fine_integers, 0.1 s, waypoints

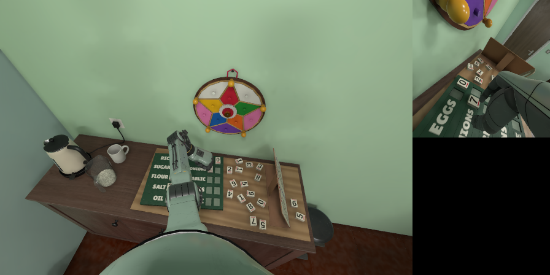R 657 -172 85, 5 -3 -100, -44 -90 0, 21, tips 19 28 149, 20 84 150, 8 53 89, -13 49 79. Base. Head -16 49. Camera 106 -22 968, 63 -19 -75, -28 -96 0
65722,-17214,8466,30427,-7125,876,2108,1919,2817,14872,1966,8392,15032,818,5277,8921,-1324,4871,7950,0,0,0,-2864,8496

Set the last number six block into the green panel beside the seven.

59012,-23699,8667,27639,-12926,2493,2037,1898,2798,14872,1939,8348,15027,811,5292,8947,-1326,4870,7960,4,1,5,-2745,8496
